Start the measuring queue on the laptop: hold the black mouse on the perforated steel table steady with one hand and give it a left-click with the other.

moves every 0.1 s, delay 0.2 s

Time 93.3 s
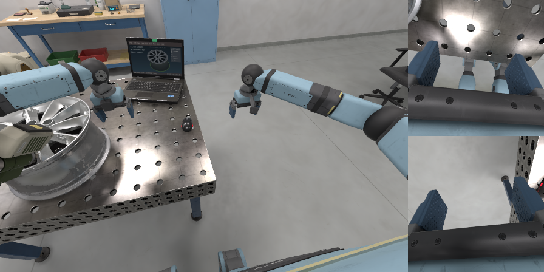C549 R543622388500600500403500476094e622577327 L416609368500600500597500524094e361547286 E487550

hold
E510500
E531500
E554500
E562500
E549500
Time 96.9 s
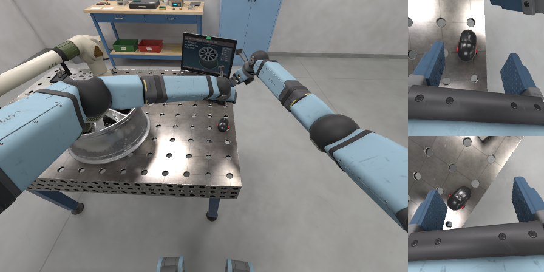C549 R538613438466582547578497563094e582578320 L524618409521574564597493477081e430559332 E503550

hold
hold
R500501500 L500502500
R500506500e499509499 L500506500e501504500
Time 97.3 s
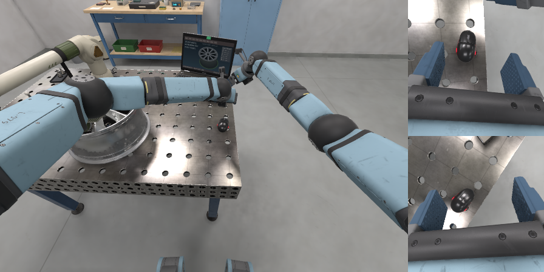C549 R538613438465581547579498561094e582578320 L524618409521574564597493476081e430559332 E503550

R500513500e499516499 L500513500e500510501
R500519500e500521499 L500519501e500518500
R500523501e500522499 L500523501e500523500
R500528500e499523499 L500527500e501526499
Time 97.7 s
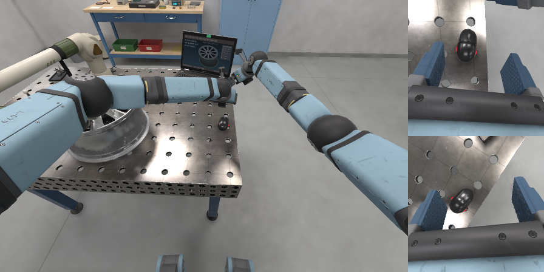C549 R538613438465581547579498561094e581578320 L524619409521574564597493476081e430558332 E503550

R500526500e499522499 L500526500e501524499
R500522500e500521500 L501522500e500521500
R500519500e501521500 L501520500e500520500
R500521500e500522500 L500521500e499522500
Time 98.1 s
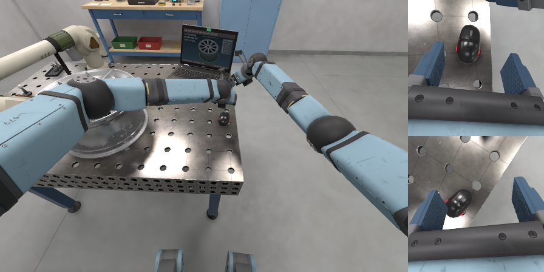C549 R538615438465581547579498561094e581578320 L524621409521574564597493476081e430559332 E503550

R500522500e500522500 L500522500e499523500
R500522500e500522500 L500522500e499522500
R500521500e500522500 L500521500e499521500
R500522500e500522500 L500522500e499521500
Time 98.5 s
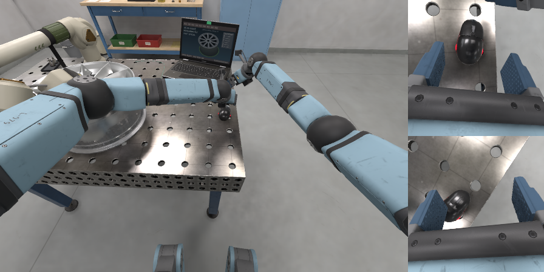C549 R538615438465581547579498561094e581578320 L524620409521574564597493476081e431559332 E503550

R500522500e500522500 L500522500e500522500
R500518500e501521500 L500518500e499520500
R500512500e502518500 L500513500e498515501
R500506500 L500506500
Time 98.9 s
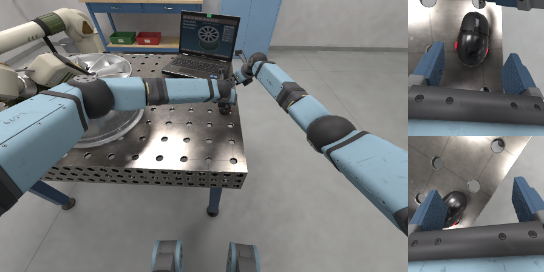C549 R538615438465581547579498561094e581578320 L524620409521574564597493476081e431558332 E503550

hold
hold
hold
R500501500 L500501500
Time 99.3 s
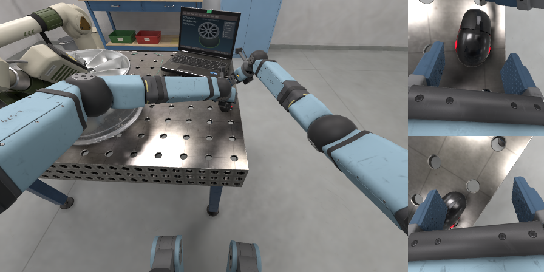C549 R538613438465581547579498561094e581579320 L524618409521574564597493476081e430559332 E503550

hold
R499501500 L500502501
R498504500 L501506504
R497507501 L503511508
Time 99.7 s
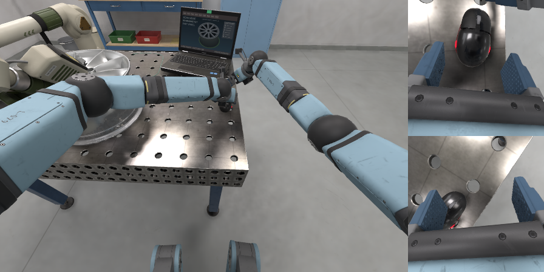C549 R538613438465581547579498561094e581579320 L524619409521574564597493476081e430559332 E503550

R496509501 L504515510
R496509500 L504516510
R496510500 L503515509
R496508500 L502513507
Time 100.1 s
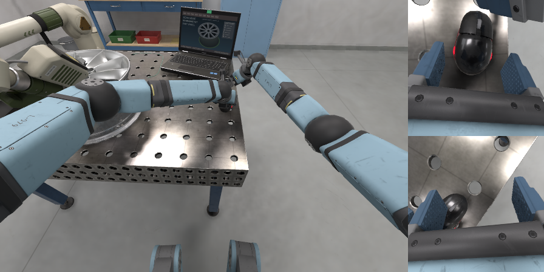C549 R536616438465581547579498562094e580579320 L526624413521574564597493476081e434561331 E503550

R497506500 L502511506
R498505500 L501507505
L500505503
R499501501 L500503501
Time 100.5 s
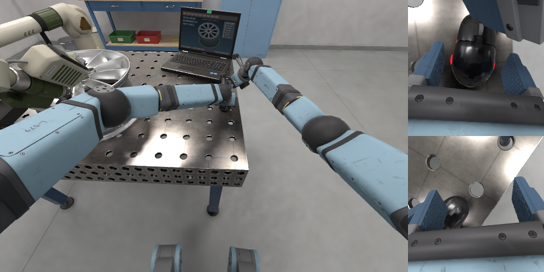C549 R535620438465581547579498561094e578579320 L527629416521574564597493476081e439565330 E503550

hold
R500500500
hold
L500500500500500500476
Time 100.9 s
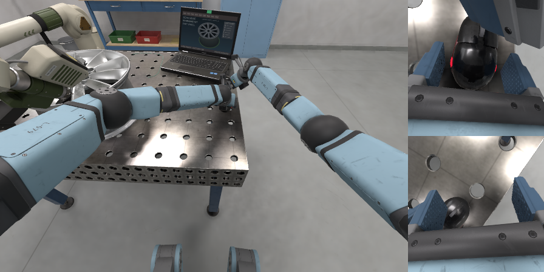C549 R534620438465581547579498562094e577579320 L527630416521574564597493476081e440566330 E503550

R499502499
R499504498
R499506498
R498506498
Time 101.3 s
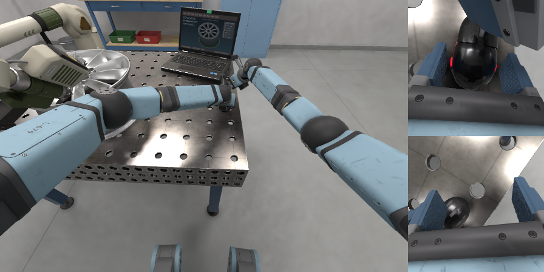C549 R534621438465581547579498561094e577580320 L527630416521574564597493476064e440566330 E503550

R498506498
R499504498
R499503499
R500502499
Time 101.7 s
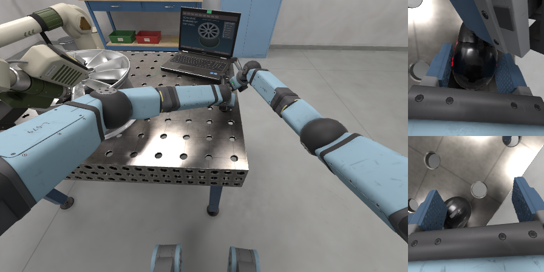C549 R534623437465581547579498561094e577581319 L527630416521574564597493476061e440566330 E503550

hold
R500501500
hold
hold
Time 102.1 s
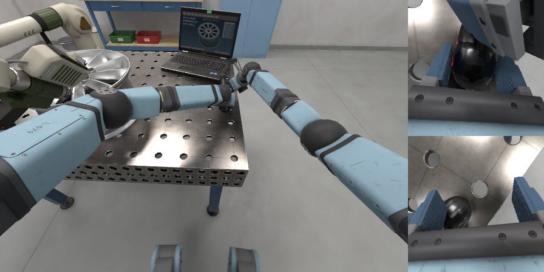C549 R533624437465581547579498561094e577582319 L527630416521574564597493476061e440566330 E503550

hold
R500501500
R500504500
R500506500
R500506500
R500505500
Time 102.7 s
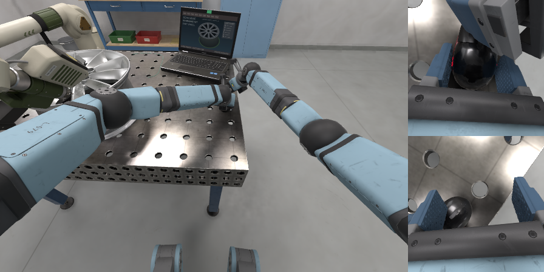C549 R533625437465581547579498561094e577582319 L527630416521574564597493476061e440566330 E503550

R501504500500501500500
R501502500
R501499499
R501497499
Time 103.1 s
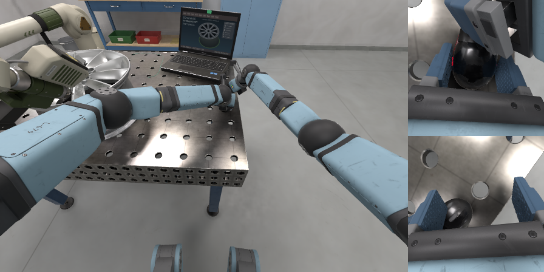C549 R533626437465581547579499561094e576582319 L527630416521574564597493476061e441566330 E503550

R501495500
R500494501
hold
hold
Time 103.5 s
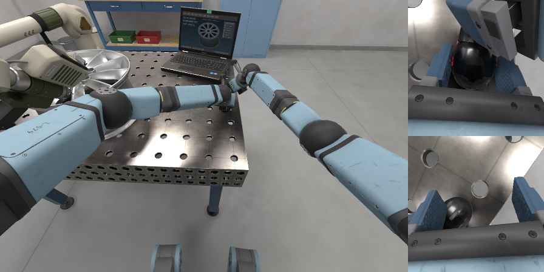C549 R533625437465581547579499561094e577582319 L527630416521574564597493476061e440566330 E503550

hold
R501497501 L501500500500500500533
R502493502
R504488503
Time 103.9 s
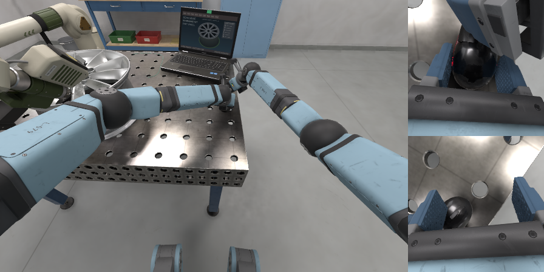C549 R533624437465581547579498561094e577582319 L527630416521574564597493476061e440566330 E503550

R506485504 L500500499
R507482504 L499498498
R508481503 L499495497
R510481501 L499491494e492492503
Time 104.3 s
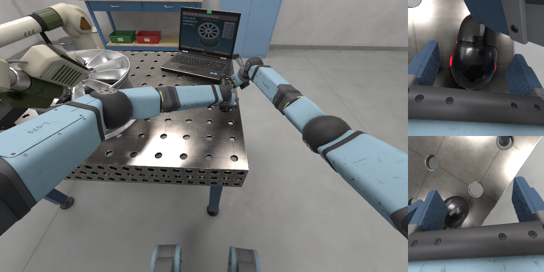C549 R536619438465581547579498561094e578579320 L527630416521574564597493476094e440566330 E503550

R511482500 L498487491e488489504
R511483499 L498482486e484488504
R511483497 L500479481e484488504
R513483496 L502478479e485488503
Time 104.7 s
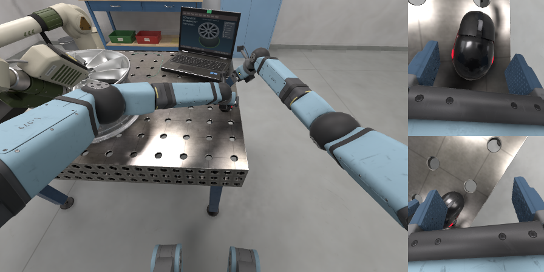C549 R540610439465581547579498561094e582577320 L526625413521574564597493476094e437563331 E503550

R512485495 L504479477e488489503
R511487495 L505483477e490490502
R508490496 L506486479e495492502
R506494497 L504490485
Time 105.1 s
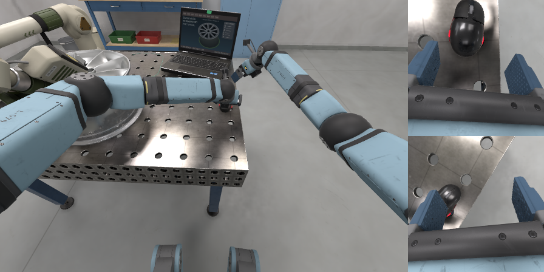C549 R545603437465581548579498561094e588577320 L527616403521574564597493476094e430558332 E503550

R503497498 L503495491
L502498496
R500500500
hold
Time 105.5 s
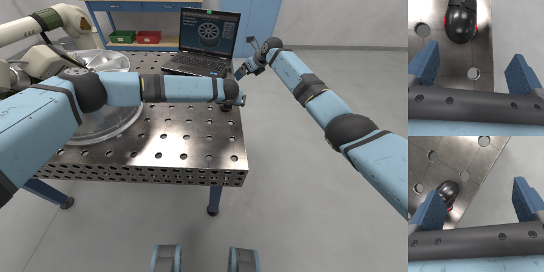C549 R547600436465581548579498561094e592577319 L529612397521574564597493476094e428556333 E503550

hold
hold
hold
hold
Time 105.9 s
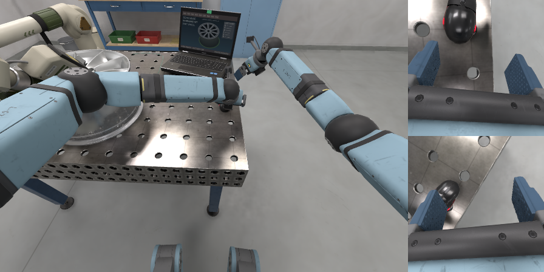C549 R547600436465581548579498561094e592577319 L529612397521574564597493476094e428556333 E503550

hold
hold
hold
hold
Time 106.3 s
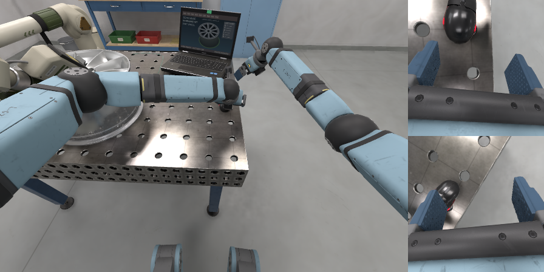C549 R547601436465581547579498561094e592577319 L529612397521574564597493476094e428556333 E503550

done
